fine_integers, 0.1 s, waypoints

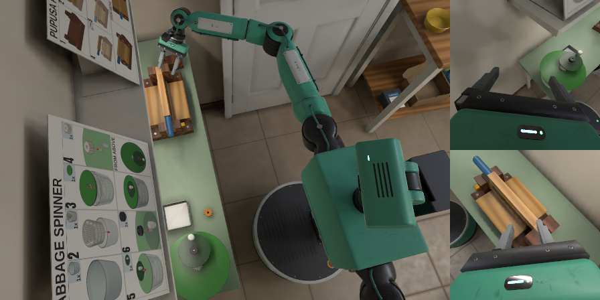R 528 -723 148, 50 45 -74, 81 -55 21, 50. L 577 251 326, 63 -44 -64, -70 -69 -21, 110. Base. Camera 449 59 1190, -6 -34 -94, -97 23 -2
52815,-72291,14828,-24179,-14125,-10593,4974,57690,25130,32551,24543,-11704,12599,11000,0,0,0

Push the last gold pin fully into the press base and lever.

49875,-78142,14559,-27111,-8238,-12245,4974,57656,25153,32558,24536,-11696,12613,11000,44,-54,3
